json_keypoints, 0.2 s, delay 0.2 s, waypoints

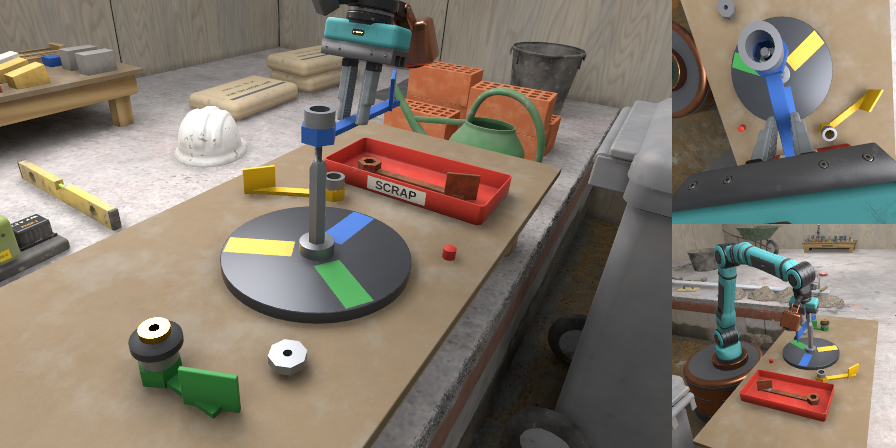R 759 -236 403, -3 23 -97, 99 11 0, 20. Base. Camera 346 300 618, 55 -67 -50, -76 -65 3
{"arm": {"points": [761.9, -263.3, 519.9, 738.9, -238.0, 403.1, 778.3, -233.7, 403.0]}, "base": [0.0, 0.0, 0.000]}

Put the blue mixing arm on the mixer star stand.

{"arm": {"points": [761.5, -262.9, 480.9, 748.0, -237.5, 364.0, 768.1, -235.2, 363.9]}, "base": [0.0, -0.1, 0.000]}
